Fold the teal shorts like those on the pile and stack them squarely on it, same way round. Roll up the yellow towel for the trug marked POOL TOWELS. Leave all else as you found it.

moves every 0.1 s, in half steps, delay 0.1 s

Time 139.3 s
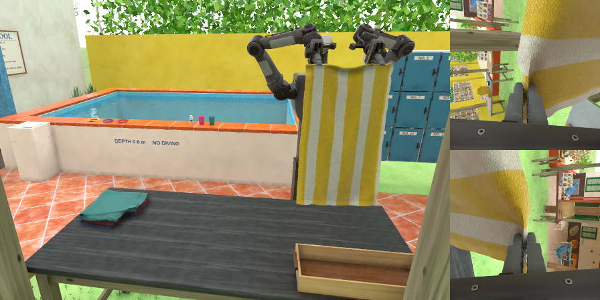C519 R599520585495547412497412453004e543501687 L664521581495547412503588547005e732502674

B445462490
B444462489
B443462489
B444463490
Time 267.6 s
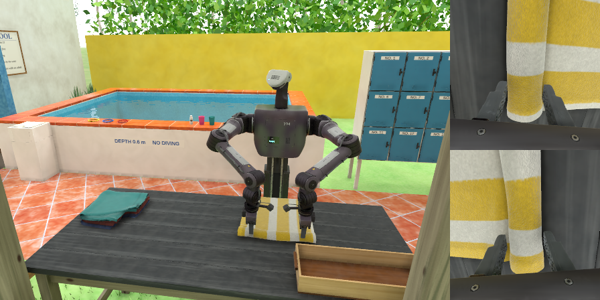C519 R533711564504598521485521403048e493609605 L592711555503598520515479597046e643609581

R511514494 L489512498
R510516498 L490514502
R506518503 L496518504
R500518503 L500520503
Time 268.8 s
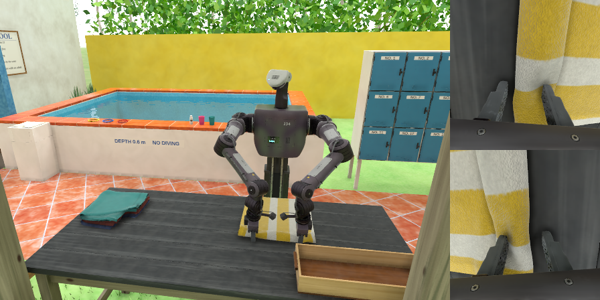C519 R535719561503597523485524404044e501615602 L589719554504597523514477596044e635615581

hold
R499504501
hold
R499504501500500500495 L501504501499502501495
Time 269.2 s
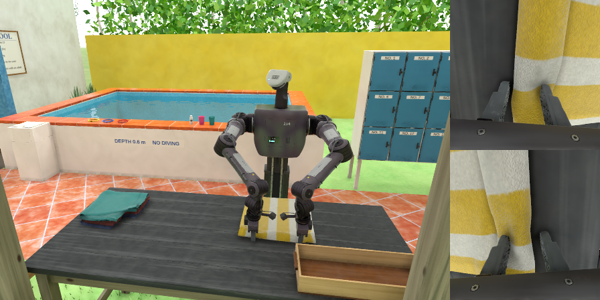C519 R535719561503597523485524404039e501615602 L589719554504597523514476596040e635615581

R499504504503500500500 L502504504503502500500
R497504506507500498495 L502504504507500498495
R499504507511500500500 L502506507511500497500
R499504507511500500495e541506489 L502504507513500498495
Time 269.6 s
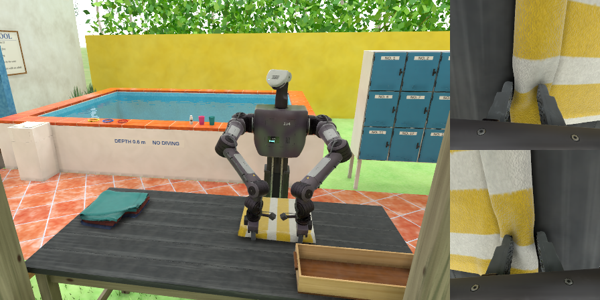C519 R535719562504596527485527405030e503616602 L589718554504596526515473595032e633615581

R499502507507500498500 L502502507
R499500507501500499495 L500502508501500499495
R500500508499500501500 L502502510
R499500507499500501495 L502500510500500500495
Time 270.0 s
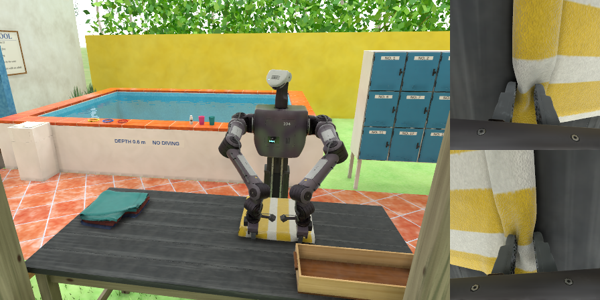C519 R535718563506594533486533407021e507616601 L590718555505594532515467593023e629616582

R500502508
R500502508500500500495 L502502507499500501495e499494499
R499502507
R499502507499500501496 L503502506500500500495
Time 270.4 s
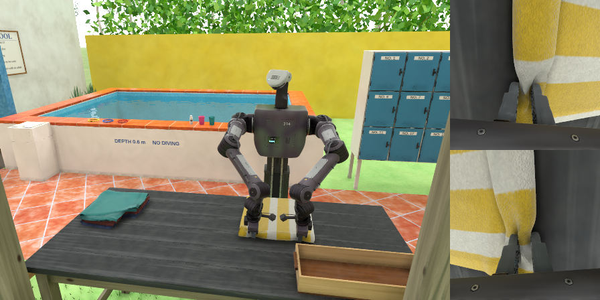C519 R535718563505594532486533407014e506615601 L589718556505595532515467593016e630615581

hold
R499504504500500500496 L503504503499500499496
hold
R497504506501500501505
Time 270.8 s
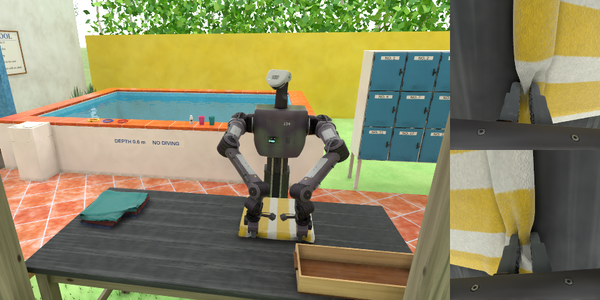C519 R535718563505595532486532406013e505615601 L589718556505595532515468593012e631614581

hold
L504504504500500500497
hold
R500502506 L503504503500500500497
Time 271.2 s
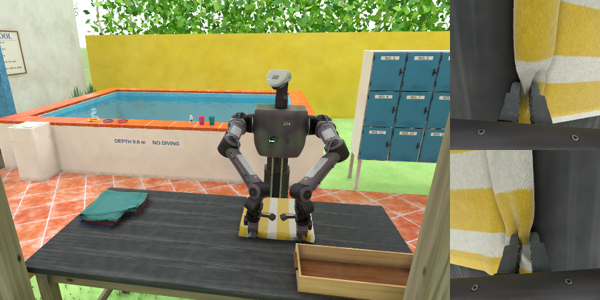C519 R535718563505594533486533407012e506615601 L589718556505595532515468593012e631614581

R499498504 L501500501
R499496501 L501496499
R499496499 L501496496
R497496497 L501498493499500499497
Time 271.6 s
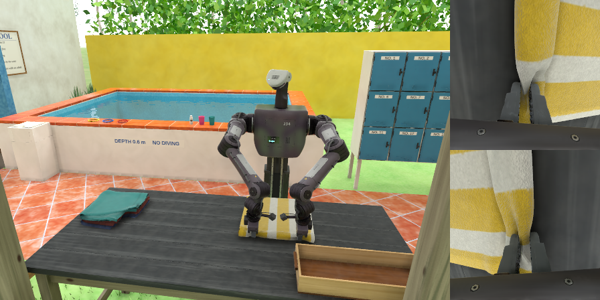C519 R535717563505594533486533407012e506615601 L589717556504595532515467593011e630614581

R498496496 L501496493
R498496496 L500496494
R497498497499500501505 L500496494
R499496499497500500500 L501496496
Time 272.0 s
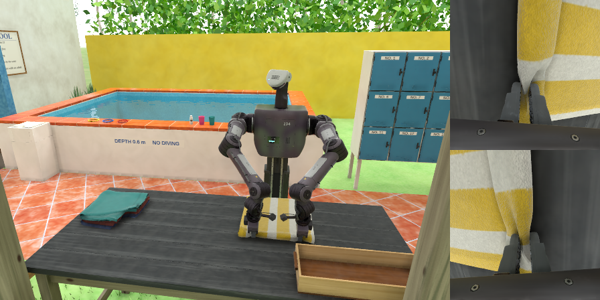C519 R535717562505594533486533407012e507615600 L589717554505595532515468593011e629614581

R499492501490500502500 L503492500492500500500
R500486506482500502500 L503486506482500502500
R500482511477500504500 L503482508476500505500
R500482511475500504500 L502482510475500504500
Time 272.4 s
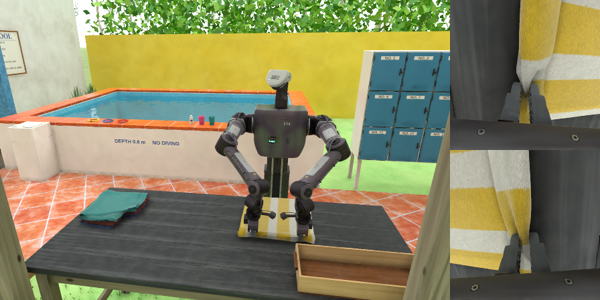C519 R535715561504597526486526405011e501613602 L589715553504597526515474595010e634612581

R502484510473500505500 L503486511475500504500
R500488511473500505500 L502488510473500505497
R500492514472500504500 L502490513470500505500
R502494516472500504500 L503494517470500505500
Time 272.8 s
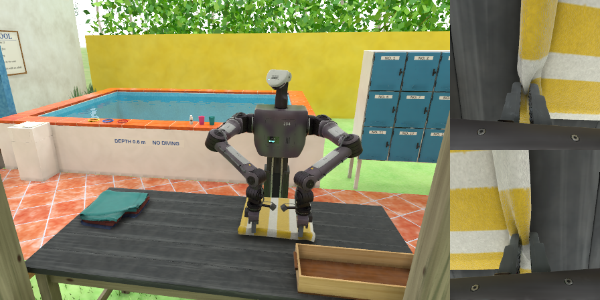C519 R535712563500600506485506401011e489609606 L590712555501600506515494599010e647608582

R502494518470500505500 L503494520472500504500
R502496521470500505500e475494515 L504494523472500504500
R502496524470500505500e479496513 L504496523470500505500
R504496523469500504500e481498512 L504498523469500504500
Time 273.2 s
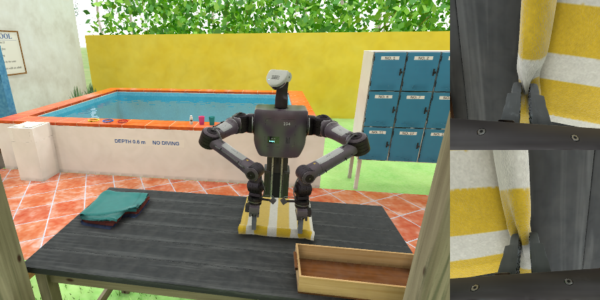C519 R536711567497599484485483403011e481607611 L590711559497599484515516597009e656607584

R504500523469500504500e485506510 L504500523469500504500
R504502523470500505500e490512505 L504502523470500505500
R504504523470500505500e496514502 L504504523470500505500
R504506523470500505500 L505506524470500505500
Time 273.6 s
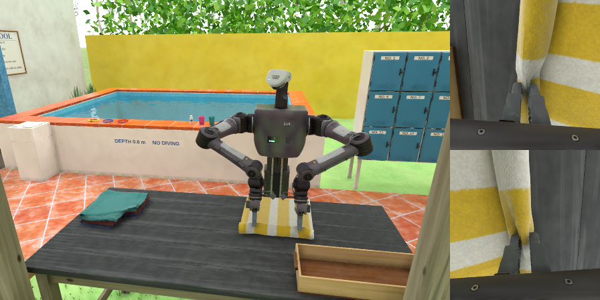C519 R537711572494592462486461409011e478608613 L591711563494592462514539591009e660608585

R504506523472500504500 L504506523472500504500e490514499
R504508523472500504500 L502508521472500504497
R502510521473500505500 L502510521473500505500
R503512520475500504500 L503512520475500504500
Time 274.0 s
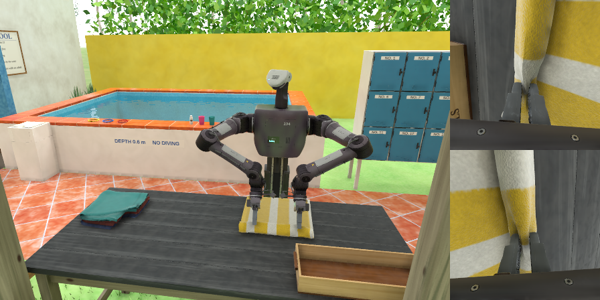C519 R537713577491581443487442420011e478612613 L591713568491581442513558580008e659612585

R503514517477500504500 L502514518476500502500
R502514516480500503500 L503516517480500503500
R500508511487500502500 L503508511487500502500
L502502504
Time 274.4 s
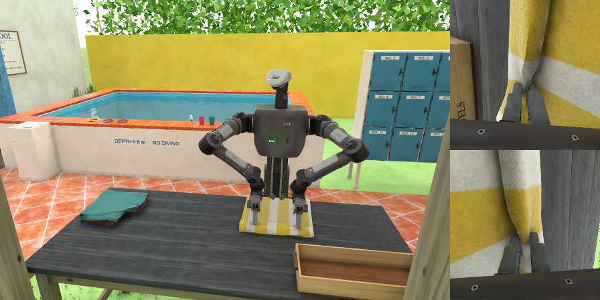C519 R538716580489570429489428431011e483616611 L592716572489570429511572569008e653615584

hold
R500502500
L501500501500500500500
R501500501500500500510 L501500501500500500506
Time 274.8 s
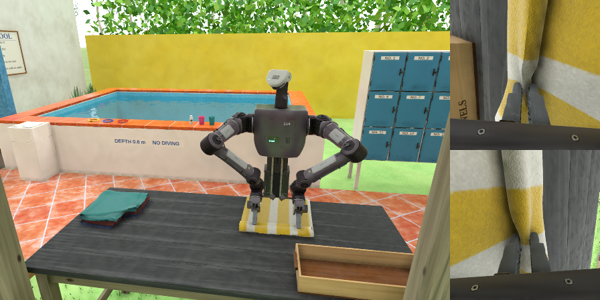C519 R538716581489568428489427432011e484615610 L592716572489568428511573567008e652616583

R501500501500500500506 L500502503
R501500501500500500512 L502502504501500501512
R500498500 L501500501
R500496500500500500505 L500496500500500500508
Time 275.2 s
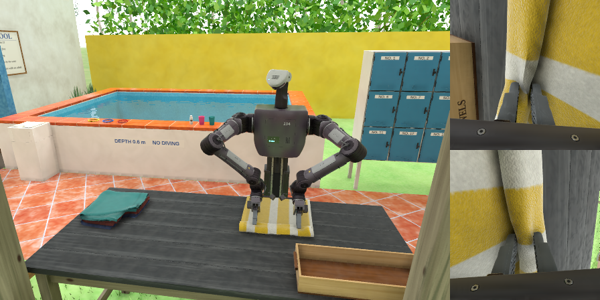C519 R538716581489568428489427433018e484616610 L592716573488568428510573567020e651615583

R500494500 L500494503
R502494507 L500494508
R503494520501500501500 L502494518501500499500
R505494527503500500500 L504494525504500498500
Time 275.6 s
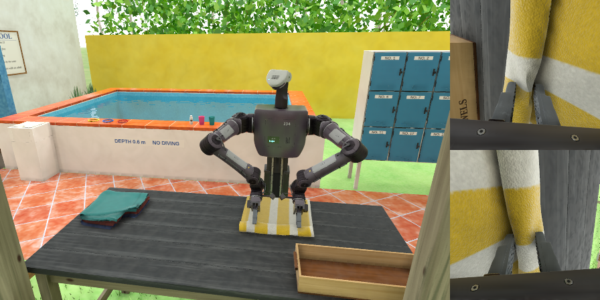C519 R538715581489568428489427433026e483615610 L592715573489568428510573567023e652615584

R504492528507500498500 L504492528508500500500
R505486524513500498503 L502486524511500500503
R506482517520500497500e452536548 L499480518518500498500
R503476508523500496506 L499476510523500496506
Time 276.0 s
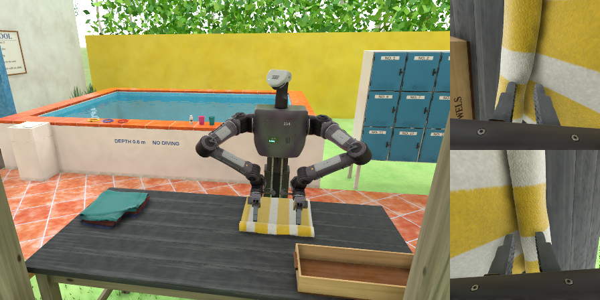C519 R539713587490574433489433427026e477621616 L593713579489574433511568573023e660620587

R499476501523500496500 L503476500524500495500
R497480494524500498503 L501480493523500496504e510514512
R498482490524500498500 L498482490523500496500e497492494
R498484490525500496503 L497482489524500495503
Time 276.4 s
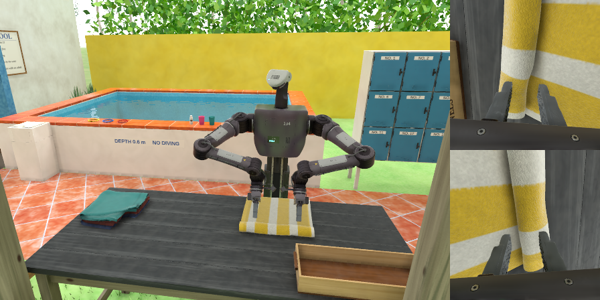C519 R539708586492585448487447416035e471627624 L593709578492585448513553584033e669628593

R498486490524500495500 L498484487524500495500
R498488490524500495503e504472484 L497488489525500496504e491470489
R500492489524500498500e511462477 L498492490525500496500e487462482
R500496489524500498500e513462477 L500496489525500496503e484460482
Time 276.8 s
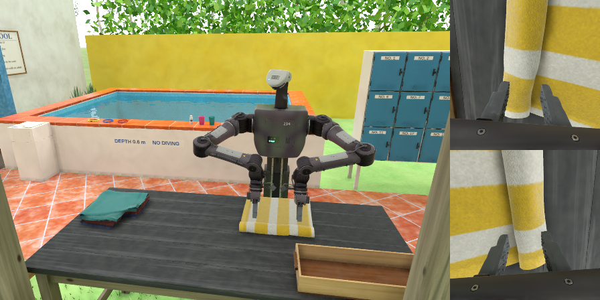C519 R538706584495594465486465408041e471623622 L593706575494594465514535592040e668623591

R498498487525500496500e512464478 L498498487525500496500e481464485
R498498487525500496505e513466480 L497498486523500496500e478468485
R498498487524500495500e516468480 L497498486523500496500e477470487
R497500486523500496500e519474480 L497500486523500496505e474474487
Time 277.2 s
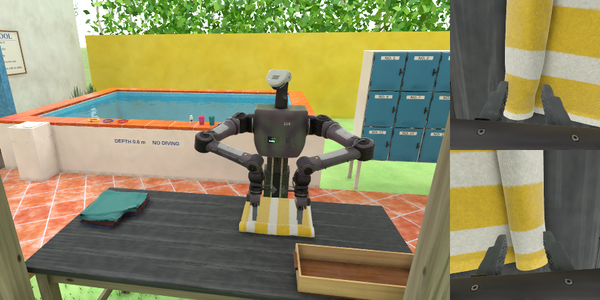C519 R538706581497599484485483403046e474615617 L592706572497598483515517597043e664615588

R498500484523500496500e521486481 L498500484523500496500e476482488
R500500486523500496504e522494482 L498500484523500496500e474492490
R498502484520500497500e526490481 L498502484523500496500e470490488
R498502484520500497500e530482476 L497502486520500497504e460482487
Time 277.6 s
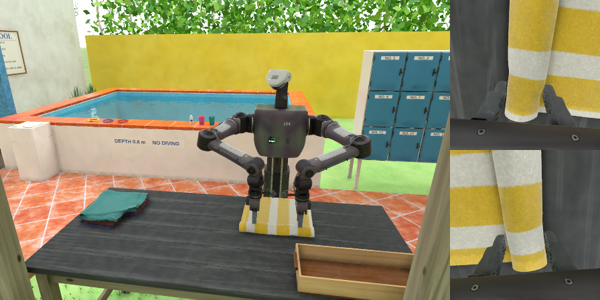C519 R537706577500600501485501401050e478611613 L591706568500600501515499599048e659611585

R498502487518500498500e533480476 L498502487518500498500e461480489
R498500490516500498500e532482481 L500500489516500498500e466484490
R500500494e519492488 L500500494e479492496
Re510498493
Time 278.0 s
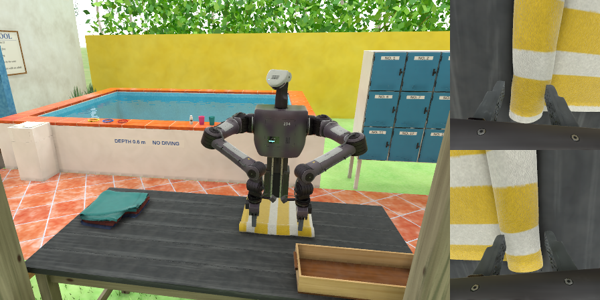C519 R537707574502599514485514402050e485607609 L591707565502599514515486598052e652607583

hold
hold
R497506500507500498500 L501506501507500498497
R497514497513500498497 L501514501513500498495
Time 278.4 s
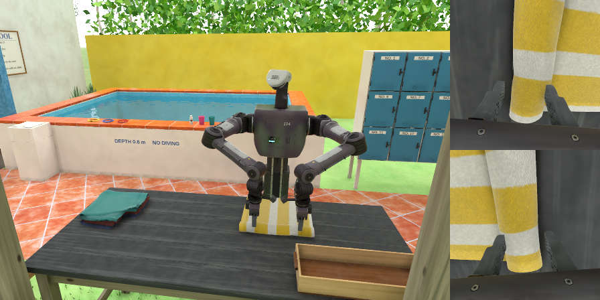C519 R537707574502599514485515402050e485606608 L591707565502599514515486598052e651607583

R500518497513500498500 L500518500513500498500
R501518499510500498500 L500518503510500498500
R500518503507500498500 L500518506507500498500
R500518506 L502518507504500498500
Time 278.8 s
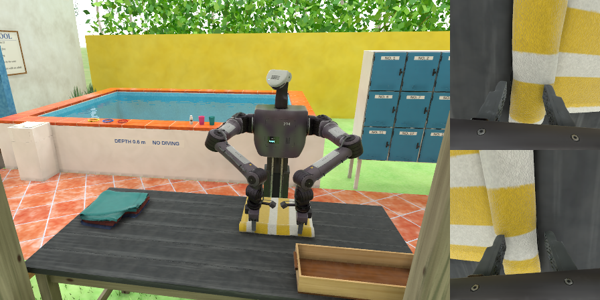C519 R537711572504597524485524404049e490609606 L591711565503597523515477596047e647609582

R500520506 L502520504
R500524503500500500500 L501524501
R501526501 L501526501
R501524501 L500524503
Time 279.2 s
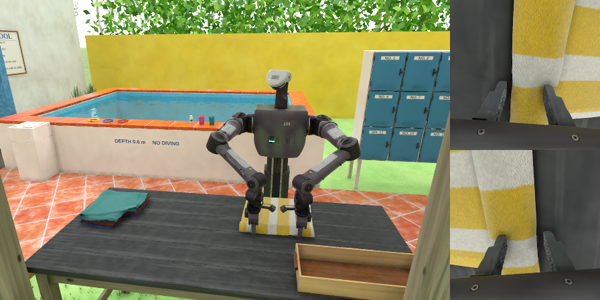C519 R537716573504597525485525404047e491612605 L591716565504597525515475596047e644612582

R499516501 L500516503
hold
hold
R500504500499500501495 L501504501500500500495
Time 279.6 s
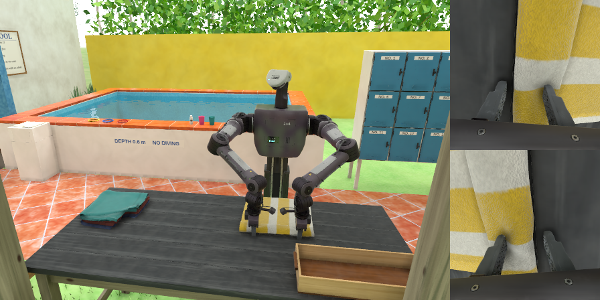C519 R537718573504597525486525404047e493614605 L591718565504597525515475596047e643614582

hold
hold
hold
hold
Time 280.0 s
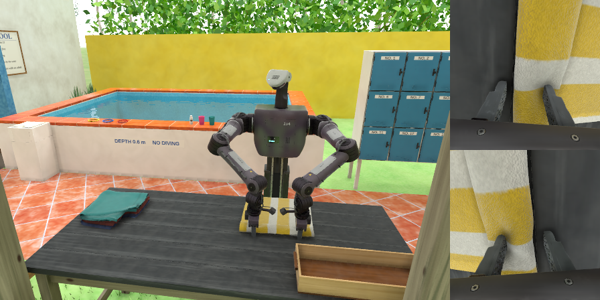C519 R537719573504597525486525404044e493614605 L591718565504597525515474595047e643614582

R500502500497502500496
hold
R500504500499500501500 L501504501497500500496
R500504500500500500495
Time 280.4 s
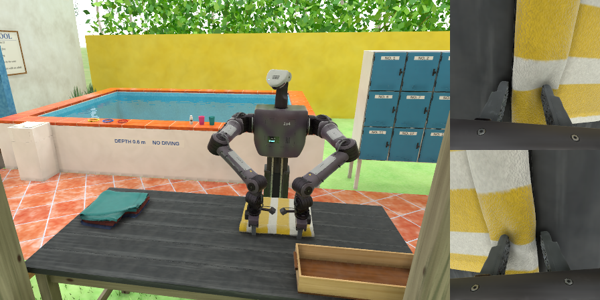C519 R537718573504597525485525404040e493614605 L591718566504597526515474595040e643614582

R500504503504500498500 L501504501503500500495
R499504504507500498495 L502504504508500500500
R500506506511500500500 L502504504510500498495
R500504506511500500495 L502504507511500497500
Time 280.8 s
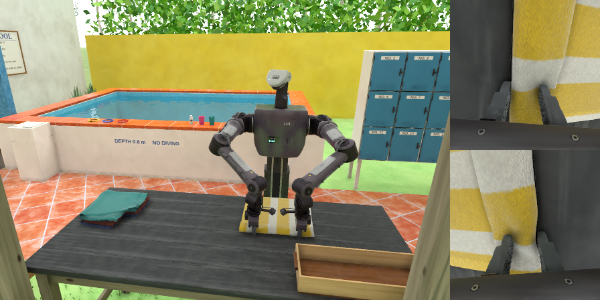C519 R537718574505595530486531406031e494615604 L591718566504595530515470594032e642615582

R499502507 L502502507507500498495
R499502507500500500495 L503502508
R500502508 L503500508499498499495e500494500
R500502508499500501495 L502500510e496490499
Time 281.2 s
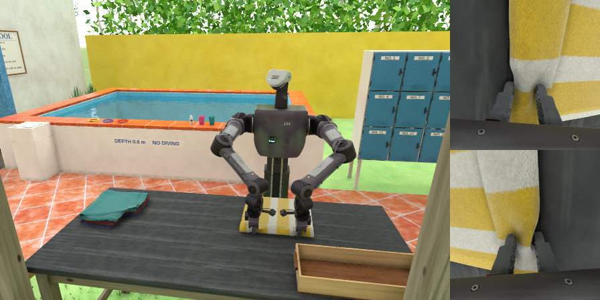C519 R537718575506594534486535407023e497615603 L591718567505594534515465593025e639615581

R500502508e503494500 L503502508500500500495
R499502507500502500495e503492500 L502502507
L503502506499500501495
R499504504500500500495
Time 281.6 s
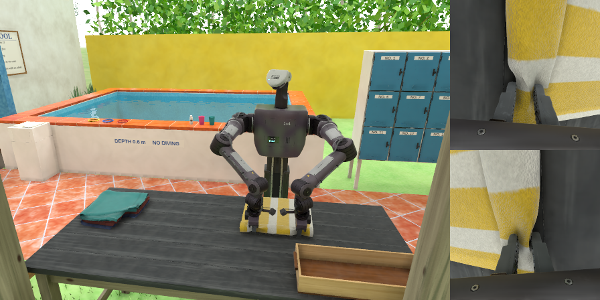C519 R537717575506594534485535407016e496614603 L591717568505594534514465593020e639613581

L503504503499500499495
hold
hold
R497500492499500501496 L500502489
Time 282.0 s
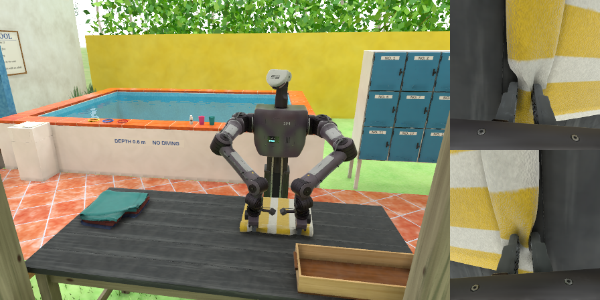C519 R537718575506594534486535407014e496614603 L591717568505594534514466593018e640613581

R497496480499500501505 L499500475500502500495
R495498470 L497500465
R493498466500500500505 L496500461497500500500
R493498466 L496498461
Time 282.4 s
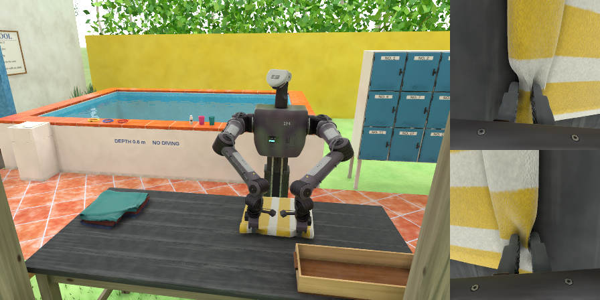C519 R536717571505594534486535407012e499613602 L591717563505594535515465592016e636613581

R493498466 L494498462497500500495
R493498469 L496498466
R496496475496500502500 L498498470
R497492489489500503500 L499494483489500500500
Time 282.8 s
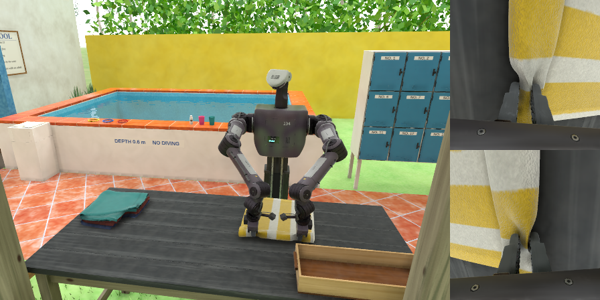C519 R535716563506594534486535407012e507614600 L589716555505594534514466593014e628614581

R497486500482500505500 L501488499479500502496
R500482508477500504500 L503482506475500504505
R502482510475500504505 L503480508475500504500
R502484510473500502500 L502484510475500504505
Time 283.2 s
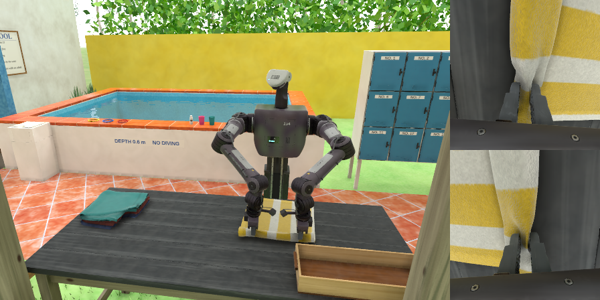C519 R535714562503598520485521403012e498611602 L589714553503598520515480597013e637611581

R500488511472500504500 L502488510473500505500
R502492513472500504500 L502490513470500505500
R502494516472500504500e469486515 L503492517470500505500
R502494518470500505500e471488517 L503494520470500505500e534490507
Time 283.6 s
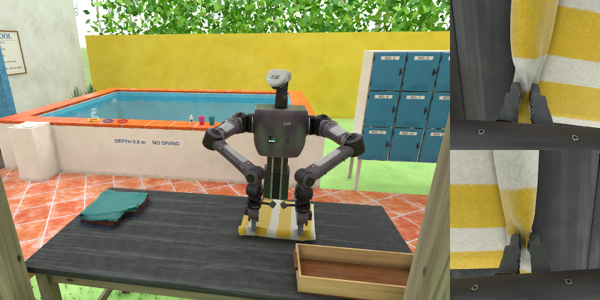C519 R535712565500600499485499401011e486608607 L589711556500600499516501599013e649608582

R502494521470500505500 L503496520470500505500
R504496523470500505500 L504496523469500504500
R504496523468500505500 L504496523469500504500
R504500523468500505500 L504498523469500504500
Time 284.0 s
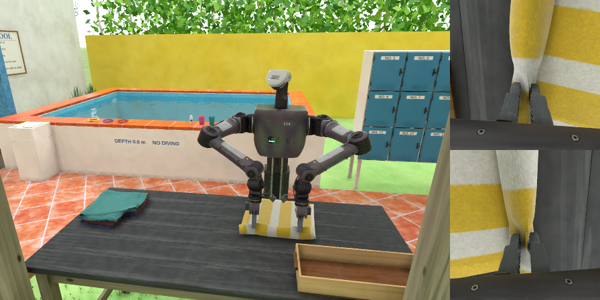C519 R536711569496597476485476404011e480606611 L590710560496597476515524596012e656606584

R504502523469500504500 L504500523468500505500
R504504523470500505505 L504504523469500507500
R502506524470500505500 L504506523470500505500
R504506523470500505500e506514497 L505506521472500504505e491516497
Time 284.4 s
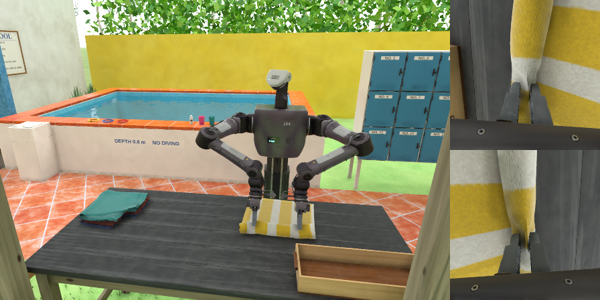C519 R537711574493589454486454412011e478608613 L591711565493589454513546588012e660608585

R502508521472500504500 L502508521472500504500e487516496
R503510520473500505500 L503510520472500504500e486520498
R503514520475500504500 L503512520473500505500e481516496
R503514517475500504500 L502514518475500504500e467514491
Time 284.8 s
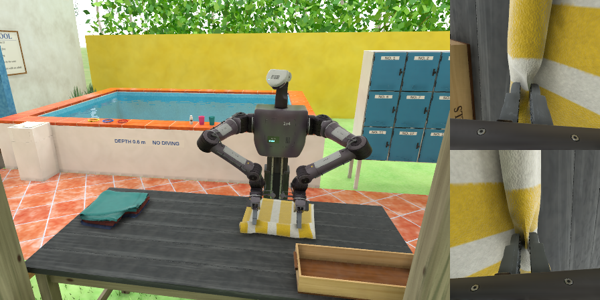C519 R537714578490577437488436424010e480612612 L592713569490577437512564576012e658612585

R503514517477500504500 L503514517477500504500
R500510511 L503508511487500502500
hold
hold
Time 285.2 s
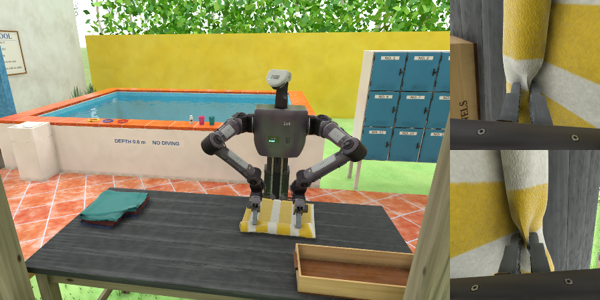C519 R538716580489568428489427433011e485615609 L592716572489568428511573567012e651614583

hold
R500502506501500501510 L502502504500500500510
R500502506501500501512 L500504506500500500512
L500500503
